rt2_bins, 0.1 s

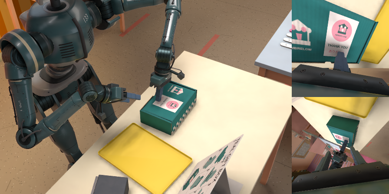R 388 15 189, 33 77 -55, -80 -9 -59, 60. L 407 164 93, 4 -25 -97, 13 -96 26, 0. Base. Camera 1135 -759 1179, -48 56 -68, 77 63 -3

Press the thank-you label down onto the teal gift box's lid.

0 128 128 128 128 128 128 115 128 128 127 128 128 128 255 128 128 128
